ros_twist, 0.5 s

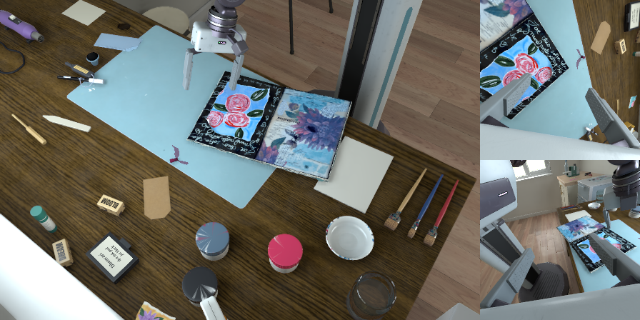R 355 -56 991, -42 84 -35, 88 47 9, 104. L 503 184 904, 34 19 -92, 94 -9 33, 104. Camera 680 886 1635, -18 -53 -83, -93 37 -4

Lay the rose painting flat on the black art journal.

finished: true
